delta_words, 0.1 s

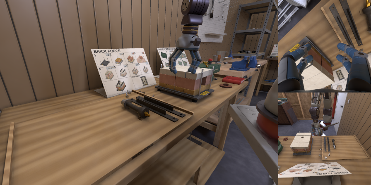R 199 102 591, -6 100 7, -99 -5 -11, 68, tips 18 -42 146, 18 42 146, -18 42 146, -18 -42 146. Base. Camera 1096, 0 34 94, 100 1 0

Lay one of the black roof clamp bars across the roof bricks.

R left 22 down 24 near 18 tipnear 1 ccw 9 tipright 1 open 1t500500500i500500500m500500500r500500500 B500500500
